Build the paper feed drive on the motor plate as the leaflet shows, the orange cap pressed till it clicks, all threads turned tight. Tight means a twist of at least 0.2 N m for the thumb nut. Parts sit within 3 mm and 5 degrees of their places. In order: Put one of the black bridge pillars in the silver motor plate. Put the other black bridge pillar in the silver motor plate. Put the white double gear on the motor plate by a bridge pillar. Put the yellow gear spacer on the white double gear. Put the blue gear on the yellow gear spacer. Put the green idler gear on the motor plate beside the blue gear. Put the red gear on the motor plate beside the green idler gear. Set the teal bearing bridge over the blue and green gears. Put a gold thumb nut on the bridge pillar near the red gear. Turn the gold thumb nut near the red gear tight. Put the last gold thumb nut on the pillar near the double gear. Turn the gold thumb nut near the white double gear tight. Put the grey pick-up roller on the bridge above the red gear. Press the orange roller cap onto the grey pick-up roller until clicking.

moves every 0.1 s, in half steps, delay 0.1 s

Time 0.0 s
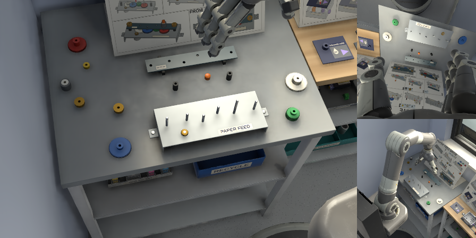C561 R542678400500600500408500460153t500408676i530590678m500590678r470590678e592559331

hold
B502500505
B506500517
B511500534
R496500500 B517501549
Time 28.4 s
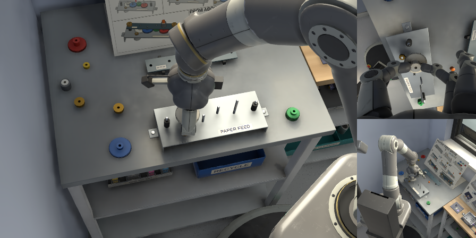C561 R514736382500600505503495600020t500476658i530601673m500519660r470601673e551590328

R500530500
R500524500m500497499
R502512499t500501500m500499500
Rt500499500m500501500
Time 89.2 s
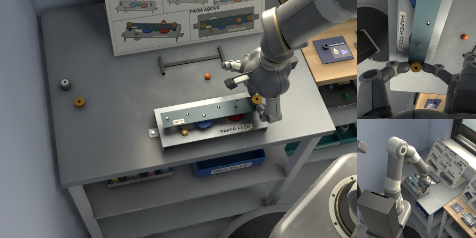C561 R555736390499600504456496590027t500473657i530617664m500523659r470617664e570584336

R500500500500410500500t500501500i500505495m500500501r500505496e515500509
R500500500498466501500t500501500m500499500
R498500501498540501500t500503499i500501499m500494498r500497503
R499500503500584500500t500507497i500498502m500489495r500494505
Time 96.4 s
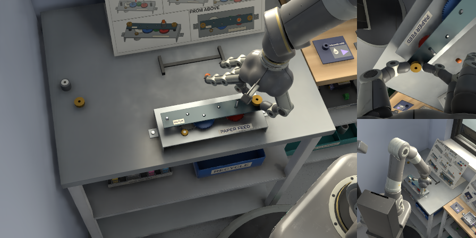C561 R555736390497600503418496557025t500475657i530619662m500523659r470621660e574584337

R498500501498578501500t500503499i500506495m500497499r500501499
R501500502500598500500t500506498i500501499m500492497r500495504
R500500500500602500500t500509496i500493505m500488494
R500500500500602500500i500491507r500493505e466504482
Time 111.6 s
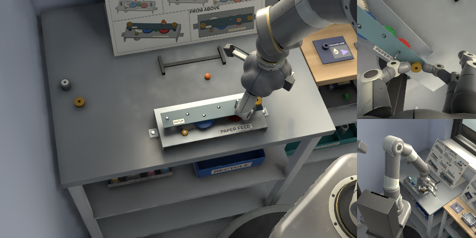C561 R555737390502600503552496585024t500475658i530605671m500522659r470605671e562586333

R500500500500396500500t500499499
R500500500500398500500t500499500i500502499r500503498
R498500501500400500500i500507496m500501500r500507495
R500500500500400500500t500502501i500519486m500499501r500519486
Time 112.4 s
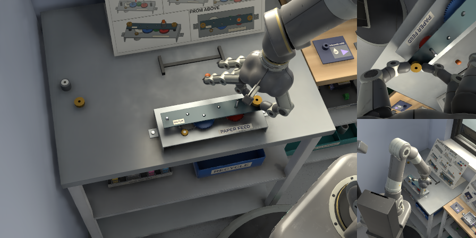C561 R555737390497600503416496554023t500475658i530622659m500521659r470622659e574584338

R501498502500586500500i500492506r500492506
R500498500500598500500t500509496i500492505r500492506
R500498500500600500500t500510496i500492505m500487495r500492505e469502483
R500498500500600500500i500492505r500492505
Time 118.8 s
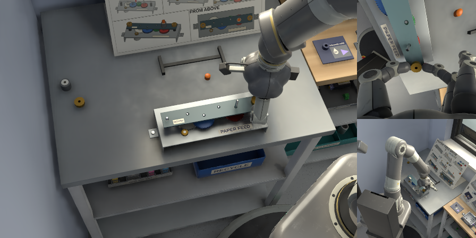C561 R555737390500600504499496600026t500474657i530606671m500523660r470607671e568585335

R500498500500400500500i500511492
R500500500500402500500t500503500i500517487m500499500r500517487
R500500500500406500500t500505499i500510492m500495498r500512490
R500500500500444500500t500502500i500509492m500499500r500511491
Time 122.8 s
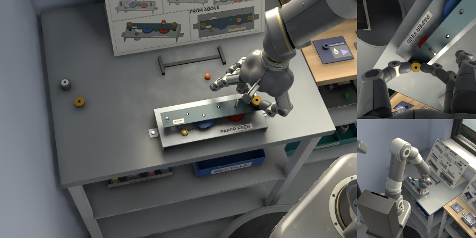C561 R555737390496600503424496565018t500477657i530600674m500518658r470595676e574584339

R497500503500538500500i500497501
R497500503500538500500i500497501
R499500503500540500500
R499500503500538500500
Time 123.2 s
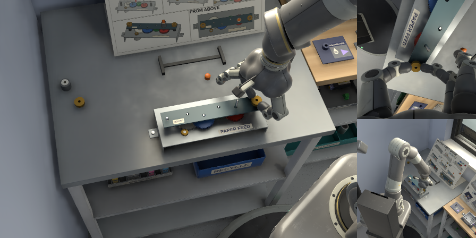C561 R555737390497600503444496583018t500477657i530596676m500518658r470595676e573584338

R497500503500524500500
hold
hold
R499500503502518499500e486502493
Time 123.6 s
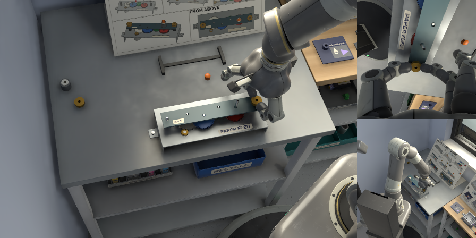C561 R555737390498600504456496590018t500477657i530595676m500518658r470595676e572584337

R499500503501534497500
R499500503499540498500
R499500503500540500500
R499500503500540500500
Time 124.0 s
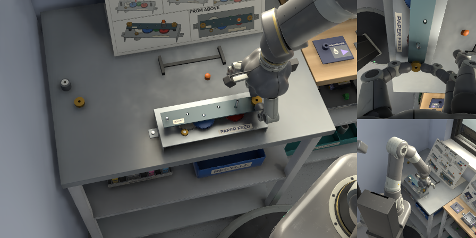C561 R555737390499600504476496597019t500477657i530595676m500519659r470595676e569584336

R496500502500538500500
R493500503500524500500
hold
hold
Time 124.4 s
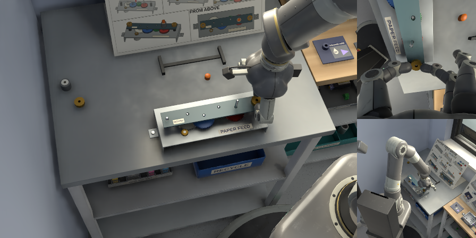C561 R556737390500600504496496600017t500478657i530595676m500518659r470595676e568585335

R491498504500516500500
R491498504500532500500
R491500504502536499500
R491500504502536499500
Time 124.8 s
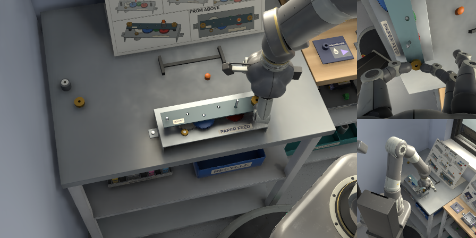C561 R556737390500600504511496599018t500477657i530595676m500518659r470595676e567585335

R493500503500538500500
R495500504500538500500
R497500503499536498500
R497500503499536498500
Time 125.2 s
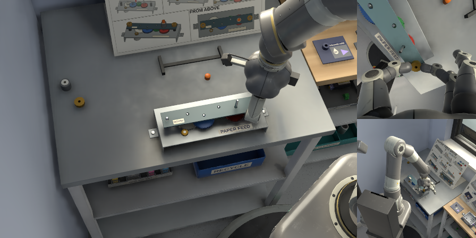C561 R555737390501600504537496593018t500478657i530595676m500518659r470595676e565585334

R499500503500538500500
R499500503500538500500
R499500503500538500500
R503500501500538500500
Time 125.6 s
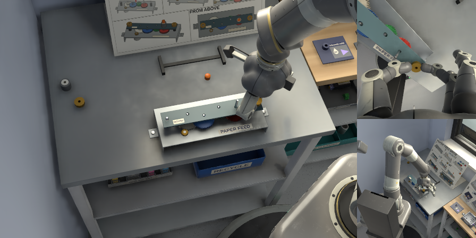C561 R555737390502600503560496580018t500478657i530595676m500519659r470595676e562586333

R506500498500538500500
R507500497499536498500t500512494m500482490
R507500495499522498500t500504498m500493497
R504500494500508500500t500499500m500500501
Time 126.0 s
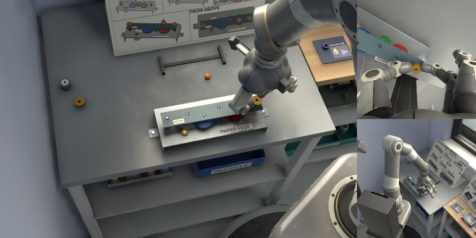C561 R555737391504600503578495563017t500478657i530595676m500519659r470595676e558587332

R504500494t500498500m500501500
R504500494t500497500m500502500
Rt500496500m500503499
Rt500494500i500514493m500506499r500514492
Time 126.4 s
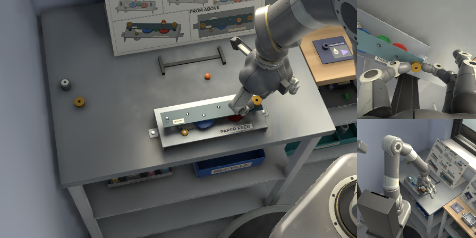C561 R555737390504600503579496561023t500475657i530595676m500522660r470595676e559587332

Ri500520489m500506500r500517491
Rt500497501i500522486m500504501r500517490
R500496500t500499501i500516489r500515490
R498478501i500511491r500513490
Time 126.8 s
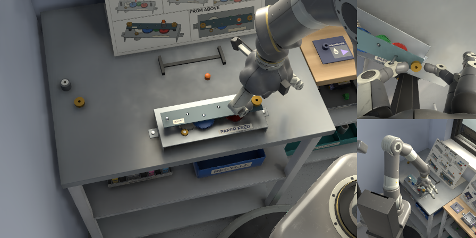C561 R555736390504600503579496561034t500470658i530615665m500527660r470612667e559587331

R489458500m500501500
R460450502500498500500i500503497
R427454503500496500500t500499500i500502498r500503498
R406474504499496498500
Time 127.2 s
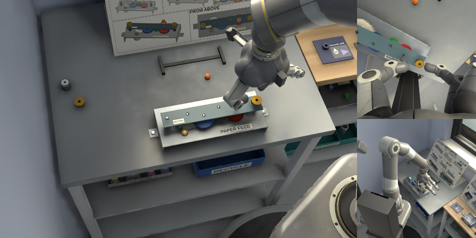C561 R549728391503600503578496562035t500470658i530623658m500528660r470623658e563584326

R395492504499494498500
R391500505498494501500
R391500505499494503500r500501499
R393500505501494502500
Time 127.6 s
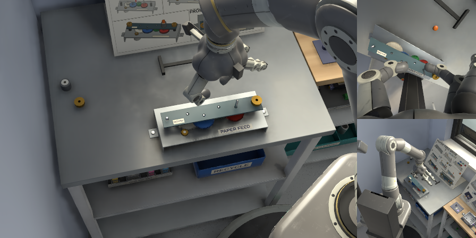C561 R526725392504600502576495565036t500470658i530624657m500528660r470623658e554588324

R391500505500494500500
R391500505501494502500r500502498
R393500505501494502500
R393500505499494503500
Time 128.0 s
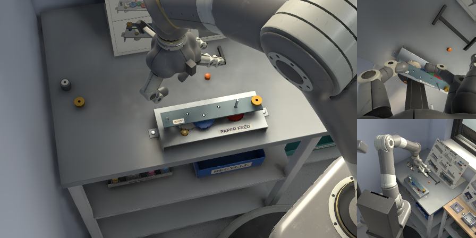C561 R502725393504600503573495568036t500469658i530624657m500528660r470623659e541594324

R391502505499494503500
R392500507501496502500
R391500505501494502500
R393502505501494502500
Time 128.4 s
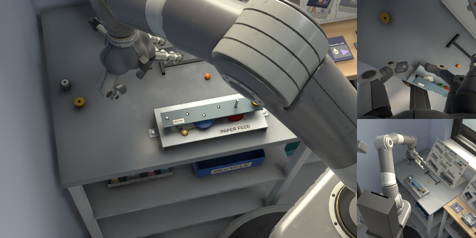C561 R478725394504600503570495571036t500469658i530624657m500528660r470623659e529604325

R394508506501494502500
R400522506501494502500
R411542506
R437562505499498503500
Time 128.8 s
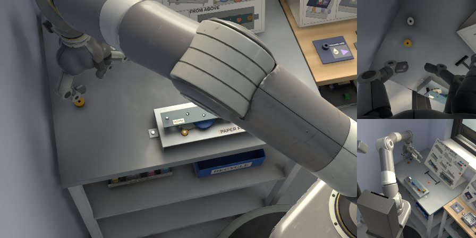C561 R456729395504600503567495574036t500469658i530624657m500528660r470623659e518617328

R462572503499498503500
R484562503502498504500
R496542502
R501520502
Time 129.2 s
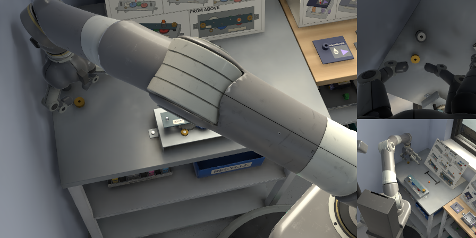C561 R448743396504600503566495575036t500469658i530624657m500528660r470623659e510630332

R501506502
hold
hold
R502514499
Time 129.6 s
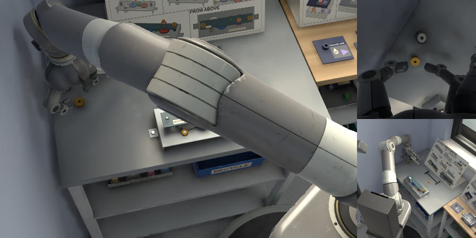C561 R448744396503600503566496575036t500469658i530624657m500528660r470623659e510631333

R502530499
R503532501
R503524501t500504500m500496500r500502498
R502514499t500505500m500495500
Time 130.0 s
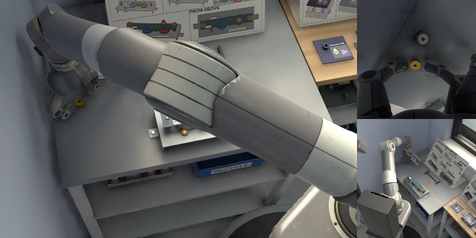C561 R448750396503600503566495575036t500469658i530624657m500528660r470623659e509633333

R500508500t500505500m500495500
Rm500495500
Rt500503500m500495500
Rm500495500
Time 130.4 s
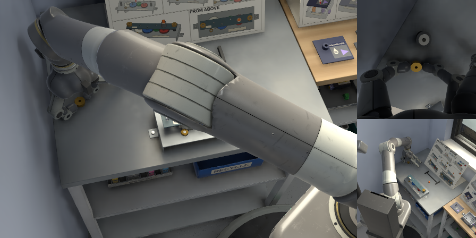C561 R448751396503600503566496575024t500474658i530624657m500522660r470622660e509634333

Rt500499499m500499499
R503498501t500501499i500497503m500497498r500500499
R512486497500494500500t500501498i500493506m500496497r500496503e505486491
R525474492500484500500t500503499i500493506m500495498r500494505
R551478482500466500500i500492506r500495504
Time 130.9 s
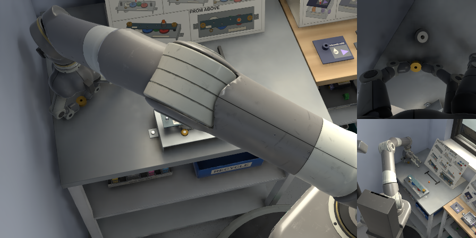C561 R450749396503600504563496577023t500474657i530620661m500520659r470616664e509633333

R576494474500450500500t500503499i500492506r500497502
R591498469500444500500i500492506
R595492468499442498500i500492505
R593482469499440498500t500503499i500492505r500501499
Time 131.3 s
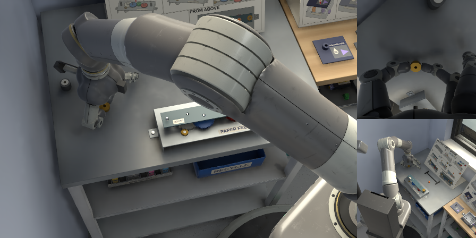C561 R467747390501600504530496595022t500475657i530611668m500520660r470609670e518618331

R592472471499442498500i500493504
R590460472499444498500i500493504
R586452472499446498500
R580448474499450498500
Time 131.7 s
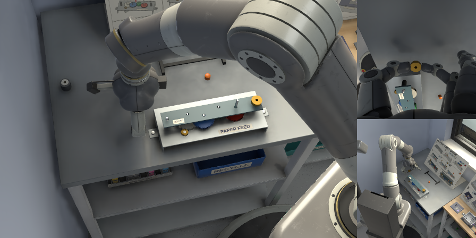C561 R487740383498600505486495599022t500475658i530602673m500520660r470606672e533602331

R573452477498456496500
R554472483498468496500
R532492488499480498500
R514500496499490498500
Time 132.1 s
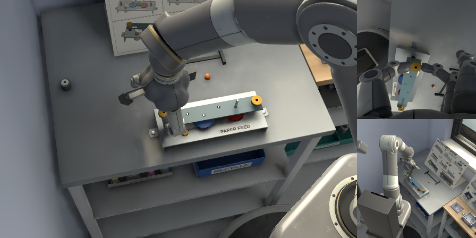C561 R501733378497600504457495590022t500475658i530601674m500520660r470606672e550591329

hold
hold
R500500500
hold
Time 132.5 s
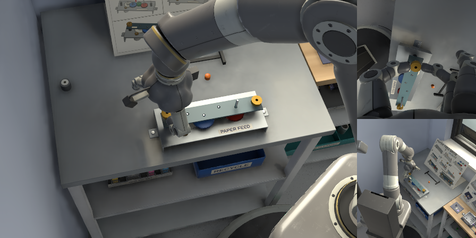C561 R502733378498600504454495589022t500475658i530601674m500520660r470606672e551590329

R500506500497500499500
R500512500497500497500
R500512500
R499508498
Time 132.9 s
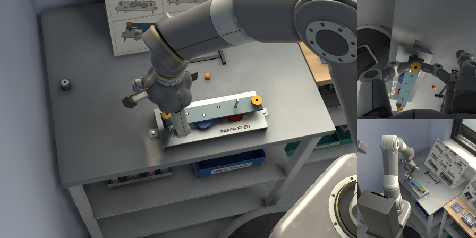C561 R502734378499600503454497589022t500475658i530601674m500520660r470606672e550591330

R502508499
R500508500
hold
R500500500
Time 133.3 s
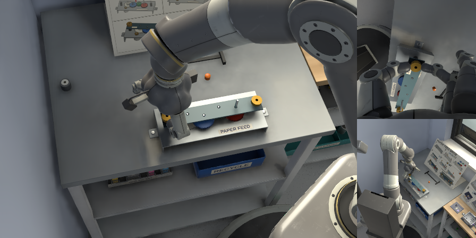C561 R502736378499600503454497589022t500475657i530601674m500520660r470606672e548592331

hold
hold
R500500500501538502500t500505498i500501499m500491497r500506496
R502500499503580501500t500509496m500486494
R502500499502602499500i500498501m500485493r500504498
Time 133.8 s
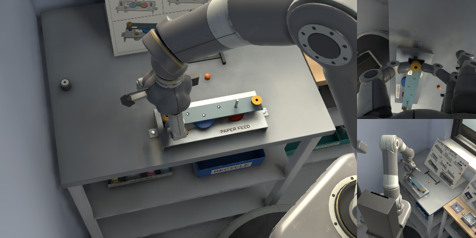C561 R502736378499600503473497596021t500475657i530601673m500519660r470608671e548592330

R499500498500610500500t500507497m500489495r500501500
R500500500500604500500t500502499i500499501m500496498r500498501
R500500500500584500500t500499500i500501499m500501500
R500500500502520499500t500497500m500502500
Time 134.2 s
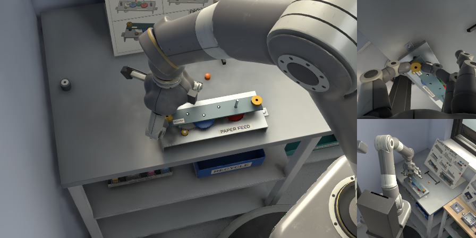C561 R502736378502600503549497587021t500475657i530600674m500520660r470608671e542594323

R500500500502450499500t500497500m500503500r500502499
R500500500500408500500t500497500i500501500
R500502500500390500500
R500500500500388500500t500501500i500507497m500502500r500508495
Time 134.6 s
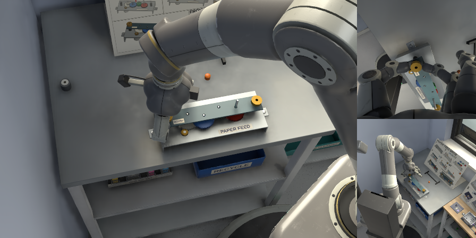C561 R502736378501600504511496599027t500472657i530601673m500523660r470606672e544593325

R500498500498390501500i500514491r500507495
R498498501498392501500i500516489r500512490
R500500500500394500500i500515489r500512490
R500500500500396500500i500511492r500511491e517498525
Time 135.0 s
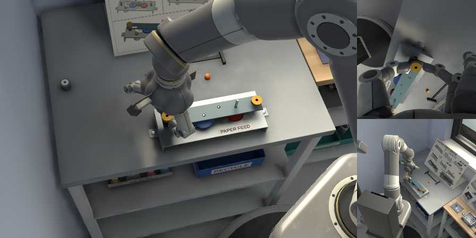C561 R502736378497600503432496574028t500473657i530615664m500524660r470615665e550591332

R500500500500396500500
R500500500500394500500i500503497
R502500499500396500500r500501499
R500500500500396500500r500501499
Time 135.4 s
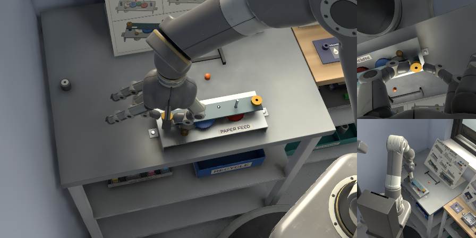C561 R502736377496600501400496502028t500473657i530623658m500524660r470624658e554591338

R500500500499396498500
R500500500499396498500
R500500500498394501500
R502500499498394501500t500502501m500498500
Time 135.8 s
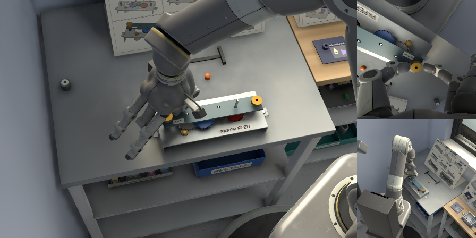C561 R502736377497600498430497429028t500473657i530624657m500524660r470625657e558591345

R501500502500404500500t500502500i500499501m500496499r500499501
R500500500500426500500t500503500i500501500m500497500r500501500
R500500500500488500500t500501499i500500501m500498499r500500501
R500500500500552500500t500505498i500495504m500493497r500496504
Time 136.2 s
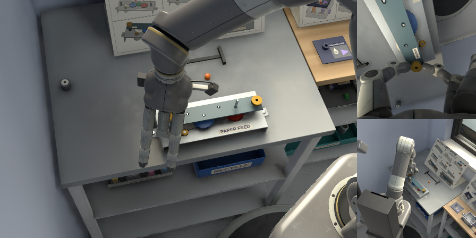C561 R502736377499600496484496401023t500475658i530625657m500522660r470625657e561593351

R499500498500590500500t500508497i500493506m500487494r500493506
R498500501500606500500t500509496i500491508m500486493r500493506
R498500501500608500500t500509496i500494505m500486494r500492506
R500498500500606500500i500495504r500492506e481494465
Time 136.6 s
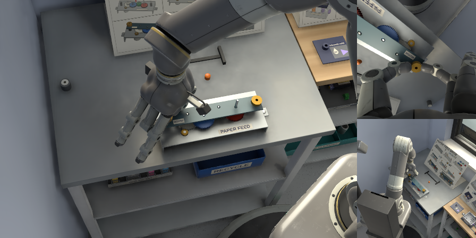C561 R502736377497600497425496434019t500477657i530615666m500520659r470618663e559592347

R500498500500606500500i500495503m500487494r500492506
R499500503500606500500t500508497i500496503r500492505
R501500502500604500500t500507497i500497502m500489495r500492505
R501500502500604500500i500496503m500490495
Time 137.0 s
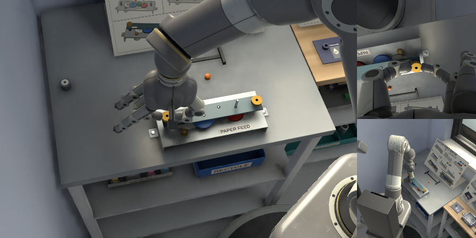C561 R502736377496600500401496509019t500477657i530609669m500519659r470608670e555591340

R501500502500604500500t500506498i500498501m500491496r500493504
R501500502500604500500
R501500502500606500500i500501499
R501500502500608500500t500505497i500498501m500492496r500497501
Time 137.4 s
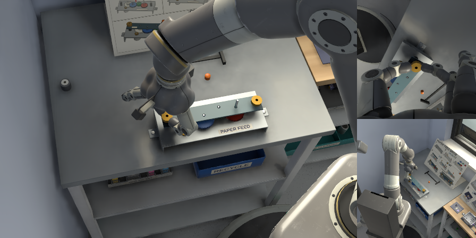C561 R502736378497600503438496578019t500477658i530606671m500520659r470601674e551591333

R501500502500610500500i500496502
R501500502500612500500t500505498m500492497r500497501
R503500501500612500500t500504498m500494497
R502500499500600500500t500502499i500501499m500498499r500500501
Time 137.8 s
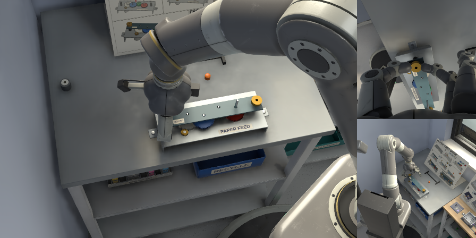C561 R502736378500600504518496598020t500477657i530603673m500519659r470598675e545593326

R500500500500574500500t500499500i500503499m500501500r500501500
R500500500500512500500t500498500m500502500
R501500502500448500500t500497500m500503500
R503500501500408500500i500499500
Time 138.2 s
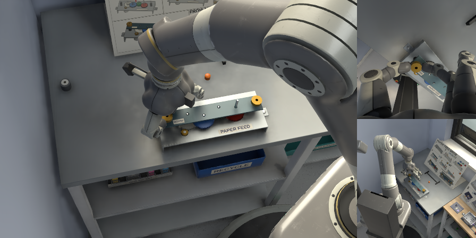C561 R502736378502600503548496588023t500475658i530606671m500522660r470598675e541594322

R502500499500390500500t500498500
R499500498500386500500
R498500501500388500500i500500499
R498500501500392500500i500513492m500501500r500513492
